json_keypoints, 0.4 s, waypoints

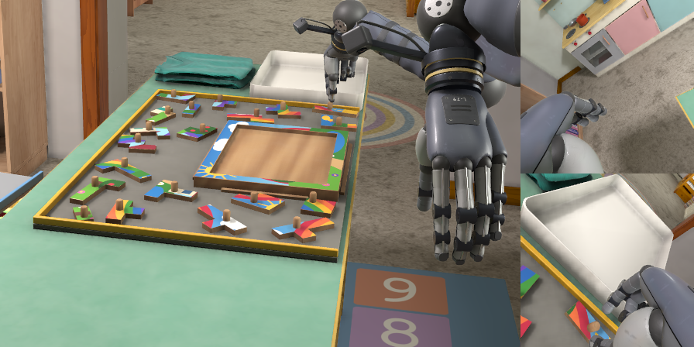R 169 -637 57, 0 0 -100, -16 -99 0, 16, tips 15 25 125, 15 69 125, 6 44 74, -10 40 66, -21 39 60. L 360 430 231, 0 0 -100, -17 -99 0, 96, tips 15 12 123, 21 -106 124, 4 -106 125, -13 -107 122, -28 -104 102. Base. Camera 707 1186 595, -19 -91 -37, -98 19 5
{"right": {"points": [169.4, -637.9, 176.7, 172.0, -619.5, 56.8, 166.3, -655.3, 56.6], "thumb": [14.7, 25.0, 124.5], "index": [15.3, 68.9, 125.5], "middle": [6.1, 43.7, 74.2], "ring": [-9.9, 40.1, 66.2], "little": [-21.4, 39.2, 59.6]}, "left": {"points": [360.3, 430.1, 351.4, 350.4, 372.6, 231.6, 369.6, 487.0, 231.2], "thumb": [15.0, 12.0, 123.1], "index": [21.1, -105.7, 124.2], "middle": [4.0, -106.2, 125.3], "ring": [-12.5, -106.9, 121.5], "little": [-28.1, -104.4, 102.2]}, "base": [0.0, 0.0, 0.000]}

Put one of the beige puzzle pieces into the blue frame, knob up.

{"right": {"points": [168.7, -638.8, 176.1, 171.3, -620.6, 56.1, 165.6, -656.6, 56.1], "thumb": [14.7, 24.9, 124.6], "index": [15.1, 69.2, 125.5], "middle": [6.1, 43.6, 74.2], "ring": [-9.9, 40.2, 66.3], "little": [-21.2, 39.3, 59.9]}, "left": {"points": [359.6, 430.2, 351.2, 349.7, 372.9, 231.3, 369.0, 487.3, 231.1]}}
